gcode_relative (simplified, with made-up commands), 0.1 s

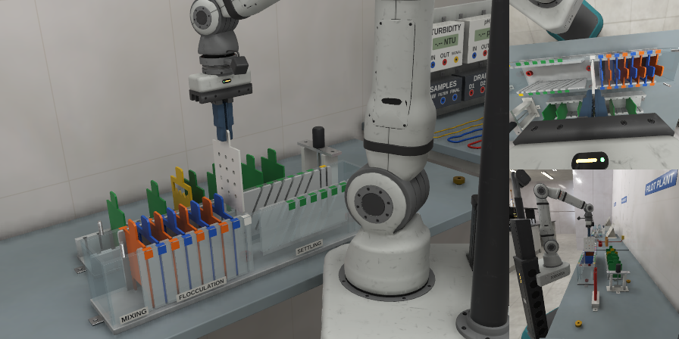R 356 -145 1095, 0 0 -100, 76 65 0, 3. Base. Camera 138 931 1422, 14 -93 -35, -99 -13 -7

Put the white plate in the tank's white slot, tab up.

G91 G1 X0.3 Y0.8 Z-8.2 A0.0 B0.0 C0.0 S0.0
